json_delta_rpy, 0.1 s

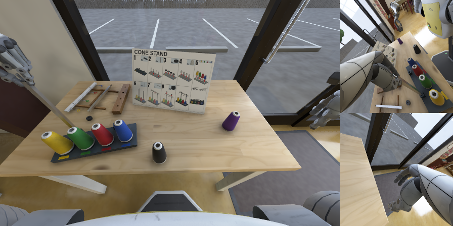R 364 -498 179, -1 0 -100, 64 -77 0, 60, tips 12 12 134, 26 89 136, 7 89 135, -11 43 71. L 414 398 300, 2 -6 -100, -22 97 -6, 0, tips 17 -40 133, 18 -61 135, 7 -48 68, -11 -47 60. Base. Camera 131 -1 475, 67 -1 -74, -2 -100 0

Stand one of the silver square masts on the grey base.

{"left": {"position": {"x": -0.2, "y": 0.0, "z": -1.9}}}
